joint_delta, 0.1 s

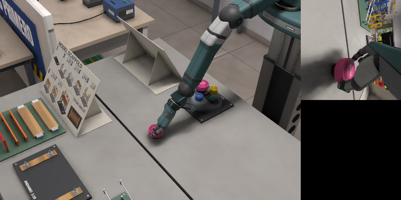R joints 4 97 56 -19 -43, 729 -55 43, 24 -43 -87, 87 49 0, 39, tips 14 10 125, 15 85 125, 7 43 67. Torso joints 923. Base. Camera 1435 915 1269, -43 -62 -66, -82 57 0

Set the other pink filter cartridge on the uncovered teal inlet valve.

R500489516495500486t501517499i501484499m500500497
